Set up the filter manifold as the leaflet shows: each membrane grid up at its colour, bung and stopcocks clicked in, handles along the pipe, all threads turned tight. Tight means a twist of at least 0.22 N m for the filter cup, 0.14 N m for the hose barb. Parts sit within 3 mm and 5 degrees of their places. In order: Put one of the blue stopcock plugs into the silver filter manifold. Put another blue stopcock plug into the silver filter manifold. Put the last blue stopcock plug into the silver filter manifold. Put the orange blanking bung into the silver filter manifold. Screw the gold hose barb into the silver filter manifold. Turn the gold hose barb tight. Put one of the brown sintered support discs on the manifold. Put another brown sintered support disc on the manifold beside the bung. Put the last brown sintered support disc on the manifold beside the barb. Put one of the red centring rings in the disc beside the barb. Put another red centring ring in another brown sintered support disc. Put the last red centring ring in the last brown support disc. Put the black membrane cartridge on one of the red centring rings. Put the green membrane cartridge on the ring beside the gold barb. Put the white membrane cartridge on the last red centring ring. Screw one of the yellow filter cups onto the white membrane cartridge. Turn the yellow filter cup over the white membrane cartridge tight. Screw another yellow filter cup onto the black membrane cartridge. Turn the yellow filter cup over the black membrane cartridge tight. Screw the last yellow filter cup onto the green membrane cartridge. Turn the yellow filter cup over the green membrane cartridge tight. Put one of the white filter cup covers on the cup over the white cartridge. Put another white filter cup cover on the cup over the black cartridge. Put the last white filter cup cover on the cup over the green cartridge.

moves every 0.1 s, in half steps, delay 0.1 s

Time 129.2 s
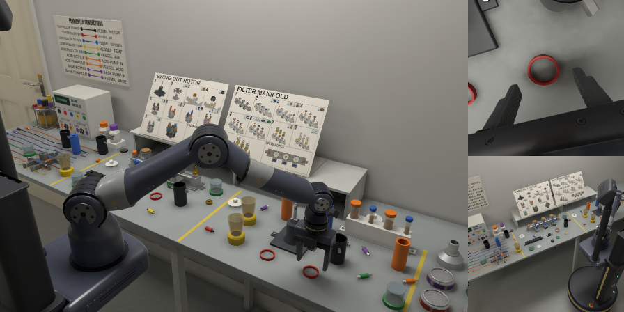C525 R565702489500600501585500447073e490603485

R498498500
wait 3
R498498502
R495498503
hold
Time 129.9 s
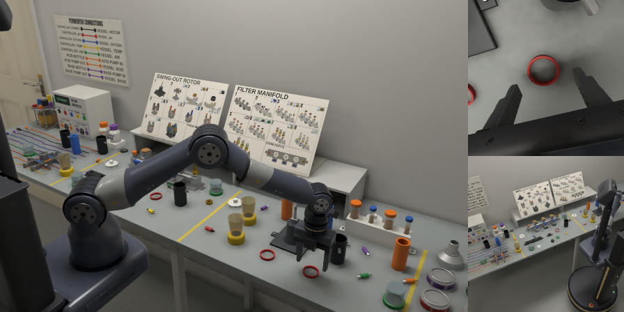C525 R565702489500600501585500447073e490603485

hold
hold
R500506502
R500516502
R499528504
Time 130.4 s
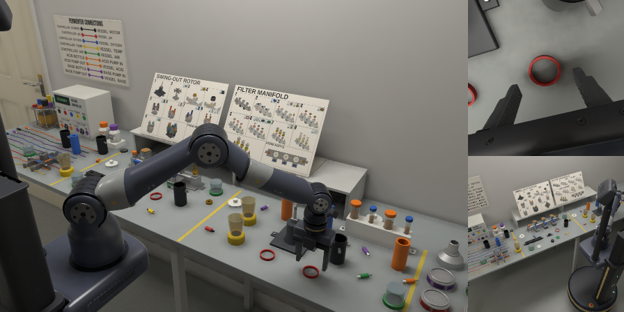C525 R565703490500600501585500447073e490603486

R499534504
R498528502
R498518500
R498508500
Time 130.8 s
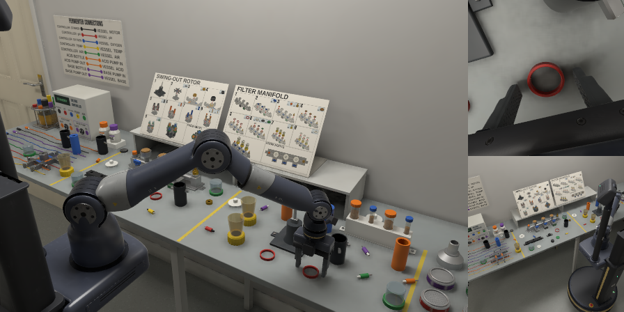C525 R565710490500600501585500447073e492607486

hold
hold
R498498500500500500468
hold
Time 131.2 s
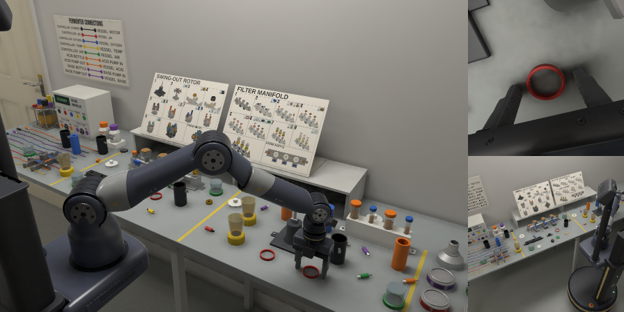C525 R565711490500600501585500447073e492608486

hold
hold
hold
hold
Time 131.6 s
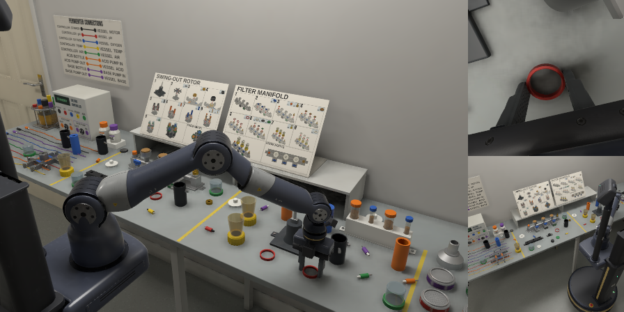C525 R565711490500600501585500447048e492608486

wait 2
R498486500500502500490
R498468502
R494442507
R487422514
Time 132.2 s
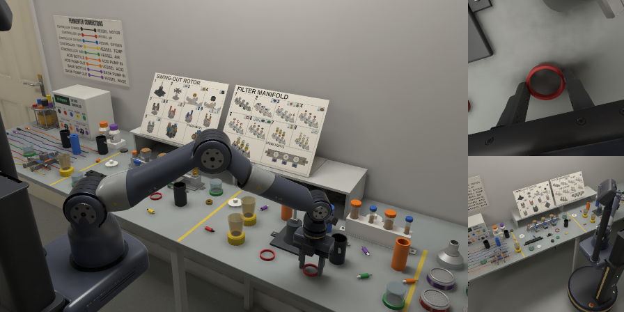C525 R565708490500600501584500446048e492606486

R474412527
R463414541
R451422557
R443436567
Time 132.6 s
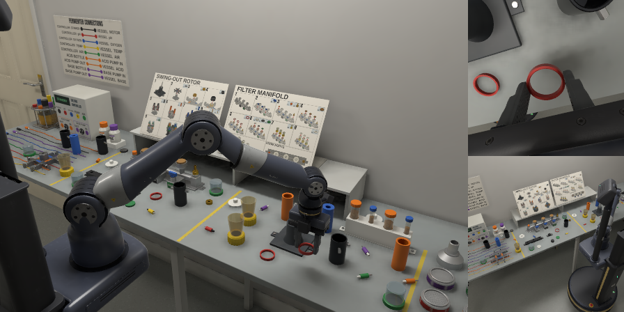C525 R560690496501600501584500446048e484593489

R437454572
R434464578
R432474579
R432482579
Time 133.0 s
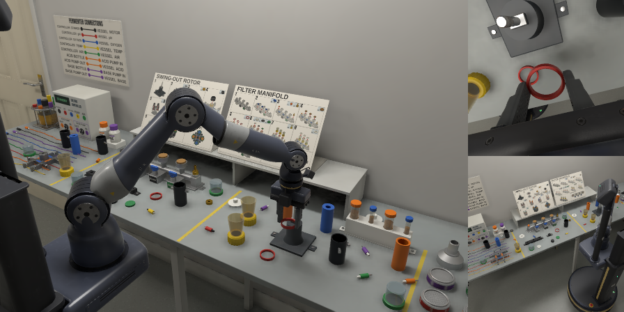C525 R547679513501600501584500446048e473580496

R431488581
R429492581
R429496581
R431498581
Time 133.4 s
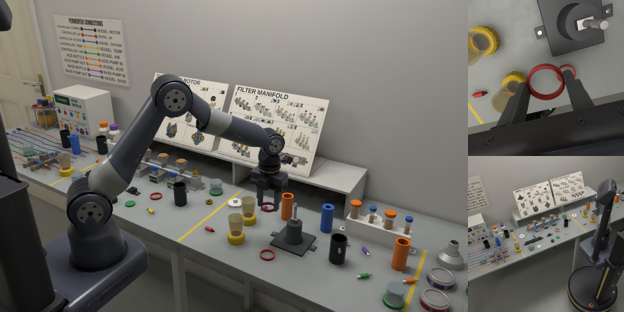C525 R532676531500600501584500446048e464574504

R431498581
R431498581
R431500581
R432498579
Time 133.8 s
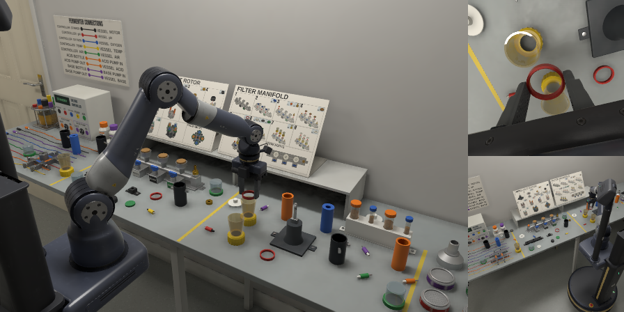C525 R517676550500600501584500446048e456571512

R432498579
R432498579
R431498581
R432498579
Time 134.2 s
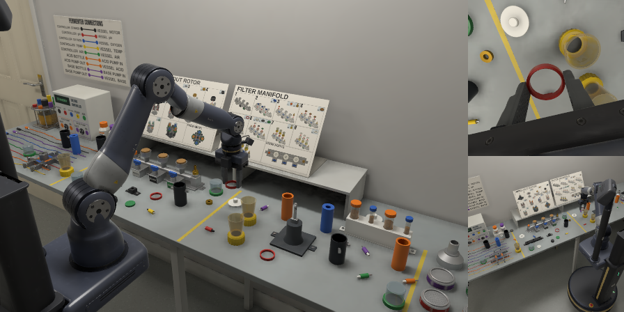C525 R502676568500600501584500446048e450571520

R431500581
R433500582
R434500580
R432498579
